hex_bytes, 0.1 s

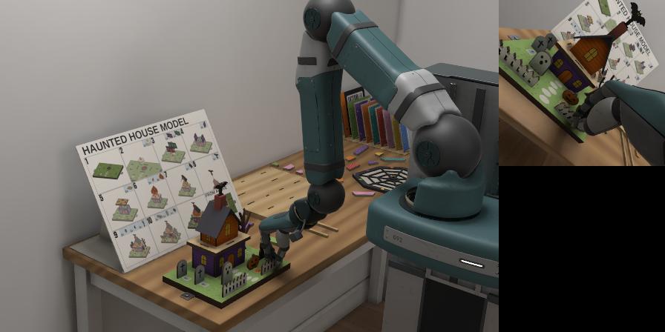R 82 781 1508, 1 99 15, -75 -9 65, 0, tips 15 39 125, 21 53 126, 3 54 124. Base. Camera 1620, 1 35 94, 100 -3 0

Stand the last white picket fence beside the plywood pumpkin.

800800800800800800FFF7F97D2807801828808800814801800800800
